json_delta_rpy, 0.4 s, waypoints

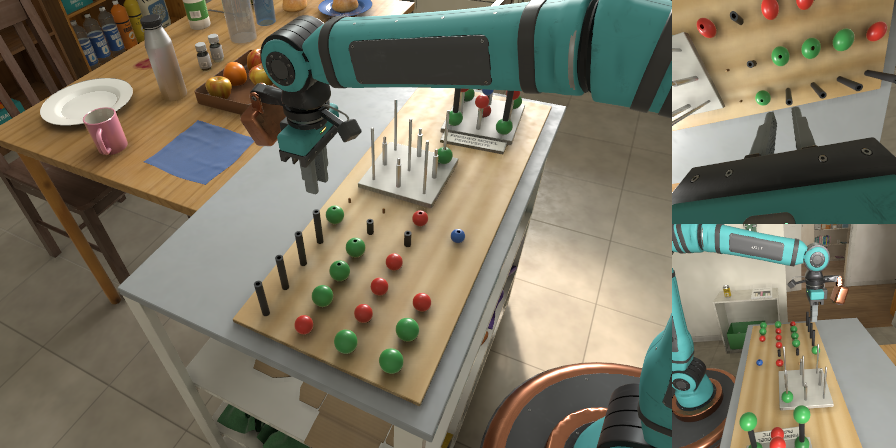R 666 -49 151, -1 -1 -100, 0 100 -1, 23. Camera 288 502 689, 39 -61 -69, -88 -47 -7

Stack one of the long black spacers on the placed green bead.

{"arm": {"position": {"x": 3.8, "y": 7.8, "z": -84.9}, "rotation": {"roll": 0.3, "pitch": -0.2, "yaw": -0.1}}}
